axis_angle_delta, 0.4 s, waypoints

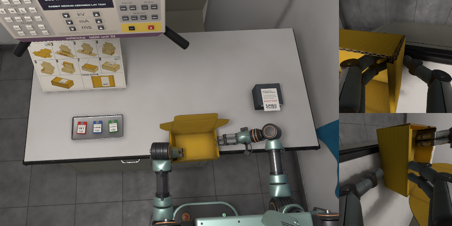R 458 -34 854, -1 82 -57, -2 57 82, 43, tips 0 -30 145, 12 30 146, -12 30 147. L 423 193 823, 14 -23 -96, 1 97 -23, 21, tips 0 19 143, 12 -19 145, -12 -18 145. Base. Camera 127 236 2234, 33 -3 -94, -5 -100 1

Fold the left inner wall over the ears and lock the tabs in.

right position: 0.0 0.0 -0.2; rotation: -0.92 0.34 0.19 0.3; gripper: 4.0; thumb: 0.0 0.0 0.0; index: 0.0 -0.4 -0.1; middle: 0.0 -0.2 0.0
left position: 0.0 0.6 0.1; rotation: -0.99 0.00 -0.13 7.6; gripper: 0.0; thumb: 0.0 -1.8 -0.6; index: 0.0 1.7 -0.5; middle: 0.0 1.7 -0.5
base: 0.0 0.0 0.0
